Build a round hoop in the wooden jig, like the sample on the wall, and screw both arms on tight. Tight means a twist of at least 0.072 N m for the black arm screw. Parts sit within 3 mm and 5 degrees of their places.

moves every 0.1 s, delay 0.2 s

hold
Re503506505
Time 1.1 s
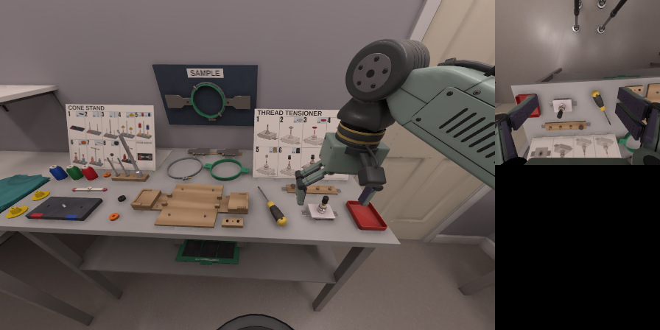C535 R542563313500600500401500510120e581537239

Re508515512
Re510521517
Re508517514
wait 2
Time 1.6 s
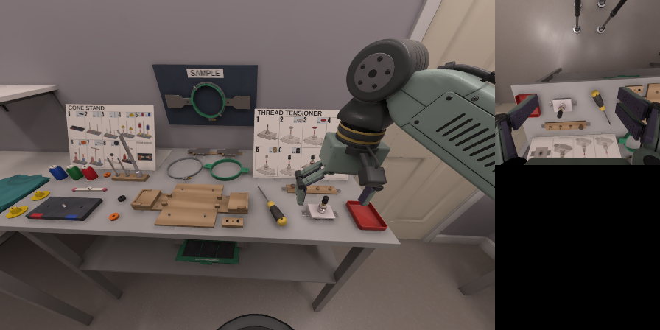C535 R542563313500600500401500510120e583542243

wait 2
B500501499
B500505497
B500510494
B501515490
B501519487
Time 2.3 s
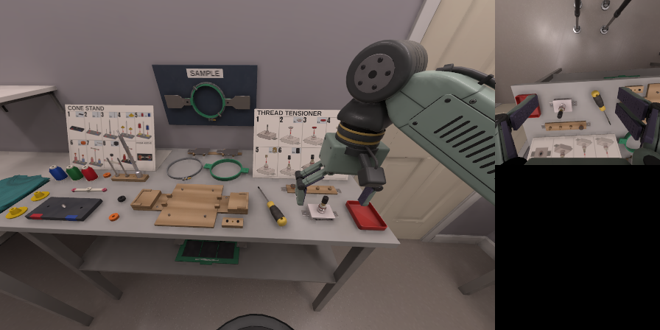C535 R542563313500600500401500510120e584544245

B501523484
B501527482
B501531479
B502534478
B502538475
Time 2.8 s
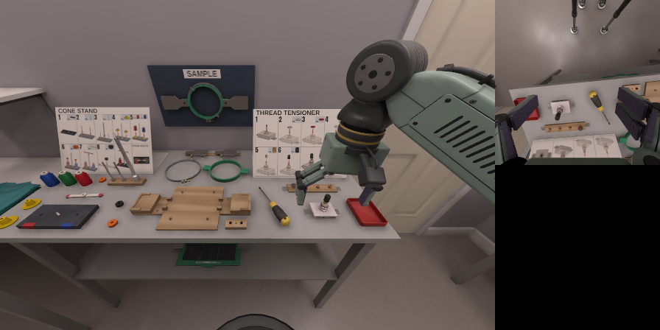C535 R542563313500600500401500510120e584544245

B502539474
B502541472
B503543471
B503545470
B503545470
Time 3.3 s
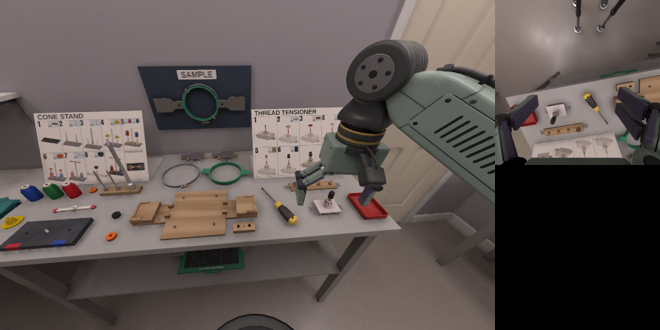C535 R542563313500600500401500510120e582544244

B502545470
B502545470
B502543471
B503543471
B502540473
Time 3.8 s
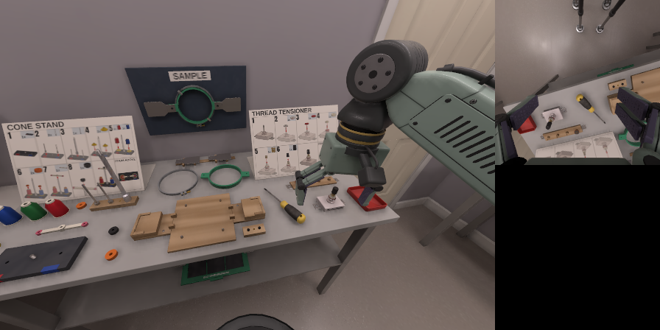C535 R542563313500600500401500510120e584544245

B502539474
B502536476
B502533479
B501529481
B501525483
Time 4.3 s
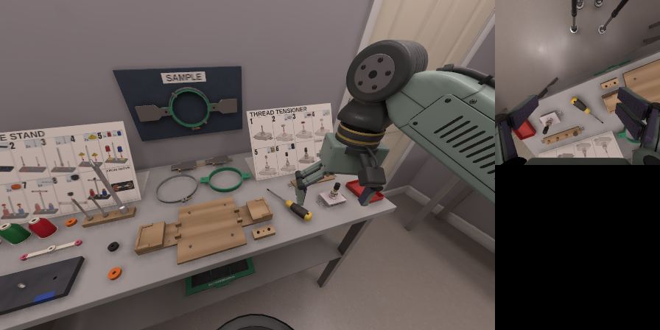C535 R542563313500600500401500510120e583544245

B501521486
B501517489
B500512491
B500507494
hold
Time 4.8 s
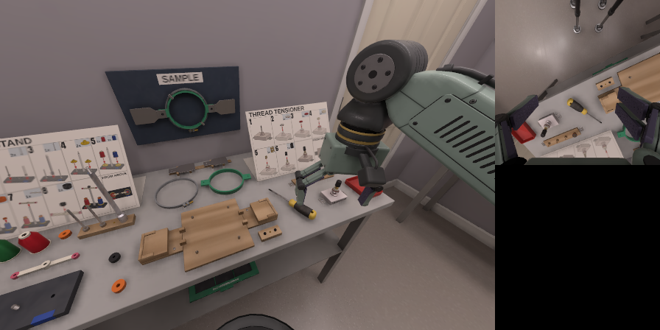C535 R542563313500600500401500510120e584544245

hold
hold
hold
hold
R487504505500491500460e496490502
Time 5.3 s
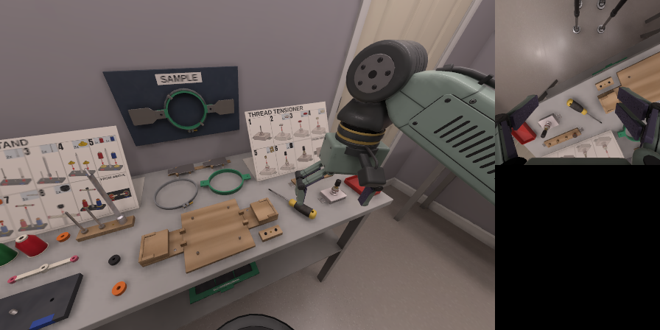C535 R542563313500600500401500510120e584544245

R473509511500481500460e495488513
R458514517500471500460e497496534
R449518521500464500460e498505552
R444520524500460500460e494507562
R440521524500457500460e488509568
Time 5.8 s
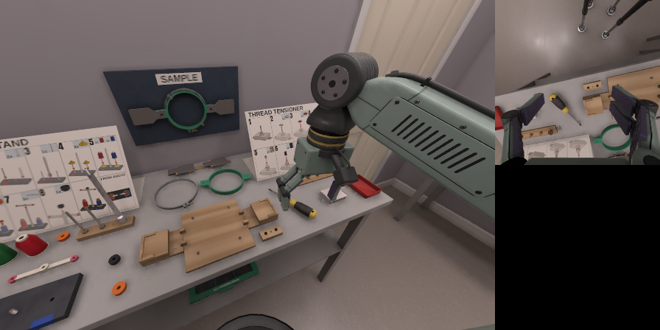C535 R529567318500600500402500479102e583541252

R439521524500457501460e482510568
R440521524500457501460e475511567
R441520525501458501460e470506560
R438521526501457501465e464498554
R439520525501457501500e460500551
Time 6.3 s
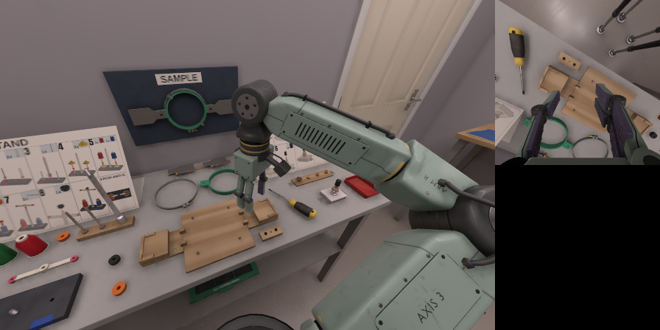C535 R498578331501600499445500417056e575545286

R440520524500457501500e456510552
R441521525500458501500e453517550
R440522525501457501500e450519546
R445522523501462501500e453518537
R451524521501468501500e457516529
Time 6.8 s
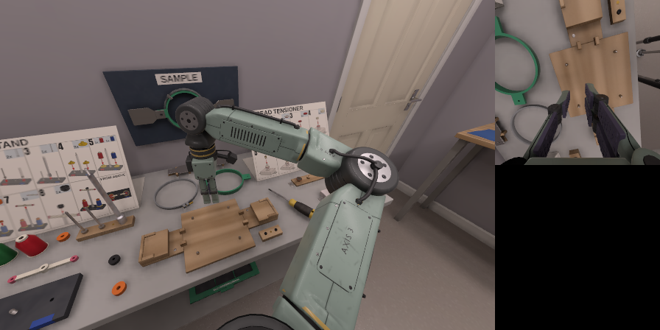C535 R466589343501600499520499402026e552548314

R458527518501476501500
R465528515501483501500
R474525512501489501500
R481520510501492500500
R490511506
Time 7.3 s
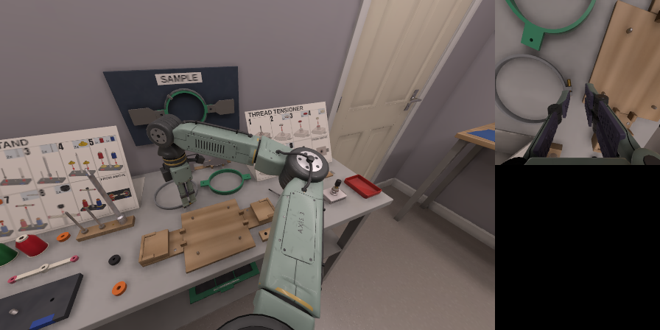C535 R443603352501600499563499422026e530557329

hold
hold
R501500500500500501500
hold
R500501501
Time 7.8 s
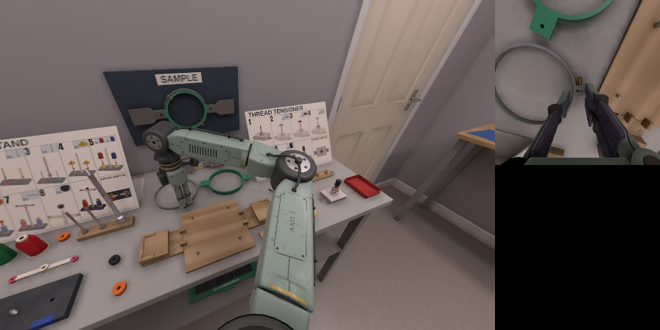C535 R439607354501600500567500425026e525560332

R501506501
R502512501
R502514500e503505500
R501512500e504502499
R500506500
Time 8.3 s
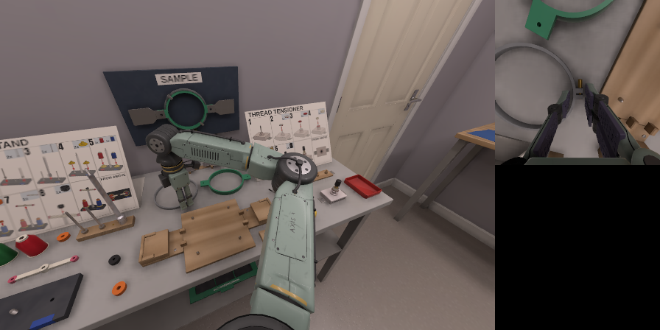C535 R439610354500600500567500426026e526562332

R500502500
hold
R500500500500500500474
hold
hold
hold
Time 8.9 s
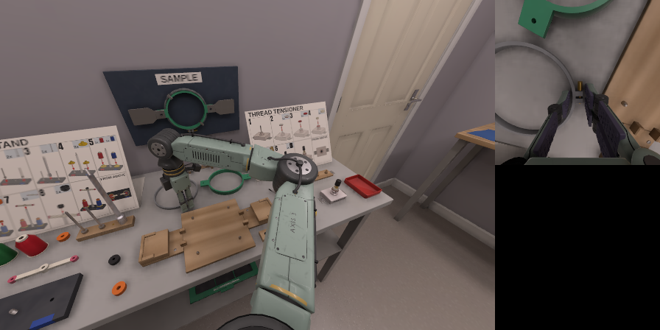C535 R440612354500600500567500425024e526562332

hold
hold
hold
hold
hold
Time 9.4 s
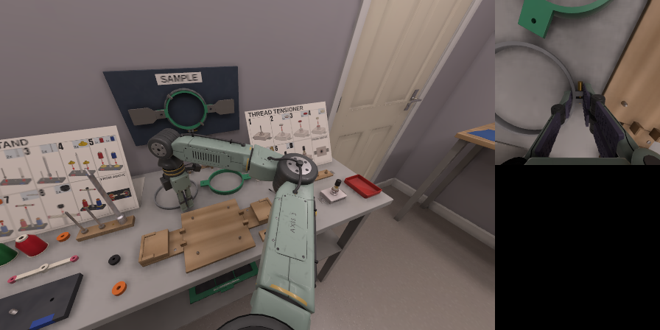C535 R440612354500600500567500425018e526562332

hold
R500488500
R502477498
R510474488500502500500
R520480477500505500500
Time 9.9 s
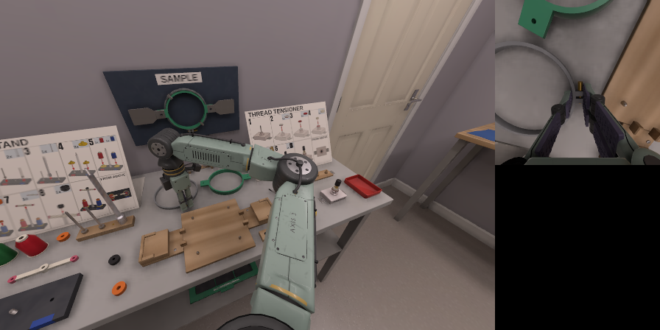C535 R440609354500600500567500425018e526560331

R531488465500508500500e536491484
R537495458500509500500e541494480
R540499454499510500500e544499477
R541501454499510500500e543501474
R541501453498510500500e542500471
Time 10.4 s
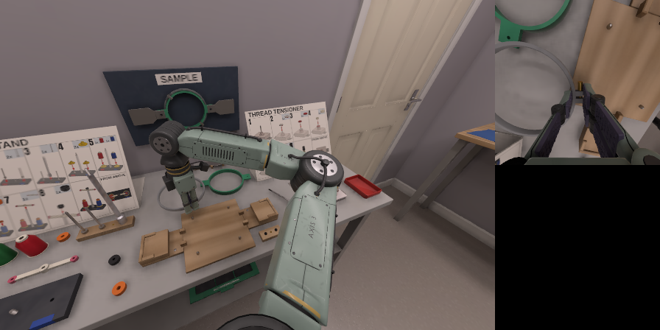C535 R451602341500600501559501419018e539557325

R540500453498509499500
R536500458499509499500
R533503463499508499500
R525508472499507500500
R515511482499505500500
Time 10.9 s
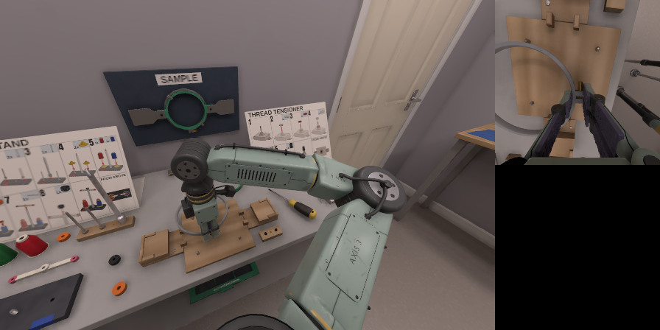C535 R472602318500600501544501410018e561558311

R506508492
R502503497499501500500
Re501496497
hold
hold
